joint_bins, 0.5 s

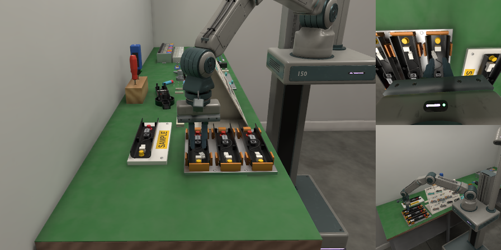R joints 45 67 1 62 -2 51 -47, 530 -461 57, 0 0 -100, 7 -100 0, 20. Torso joints 611. Base. Camera 1287 -482 446, -91 -1 -40, 0 100 -1

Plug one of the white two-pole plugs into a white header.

126 129 128 130 128 125 130 0 128 128 128 128
